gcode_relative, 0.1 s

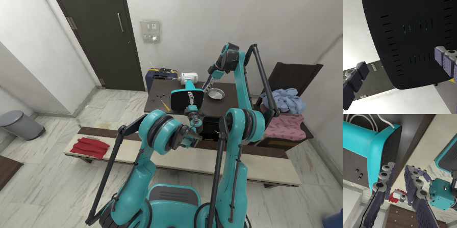R 729 -160 249, 4 28 -96, -98 -16 -8, 20. L 701 -57 154, 97 16 -16, -16 -1 -99, 116. Camera 52 6 766, 64 6 -77, 9 -100 0

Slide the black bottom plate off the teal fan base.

T2 G91 G1 X3.8 Y0.4 Z-0.7
